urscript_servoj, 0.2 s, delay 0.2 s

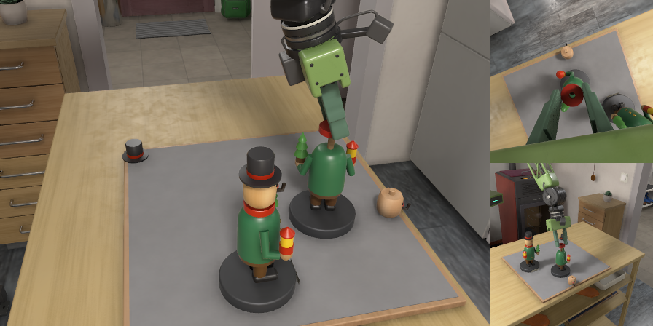R joints 9 47 94 -16 21 32, 982 -164 996, 30 -14 -94, -44 -90 0, 36. Torso joints 736. Camera 576 -571 1319, 44 70 -56, 85 -53 0
servoj([0.1505, 0.8189, 1.6485, -0.2814, 0.3612, 0.5583])
rq_move(167)
set_torso([0.736])

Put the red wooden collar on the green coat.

servoj([0.1508, 0.8285, 1.6517, -0.2799, 0.3459, 0.5505])
rq_move(179)
